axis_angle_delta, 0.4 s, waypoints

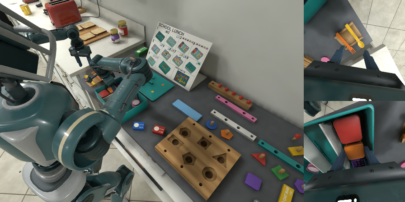R 429 75 49, 16 -5 -99, 33 94 0, 58. L 459 299 128, 0 0 -100, -39 92 0, 58. Base. Camera -56 -521 730, 56 37 -74, 52 -85 -3

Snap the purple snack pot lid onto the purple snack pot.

right position: 0.0 -0.4 3.4; rotation: -0.05 -0.01 -1.00 0.5
left position: 0.0 0.0 0.0
base: 0.0 0.0 0.0
